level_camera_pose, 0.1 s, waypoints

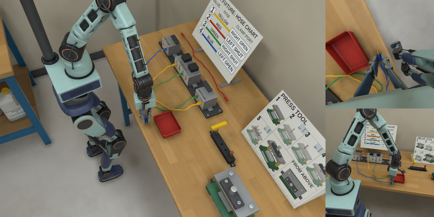R -74 1272 845, 0 100 -1, -97 0 -23, 13. Camera 1319, 1 81 58, 100 -1 0
R481818461500600499403500477013

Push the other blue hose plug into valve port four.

R481811461499600500403499476000
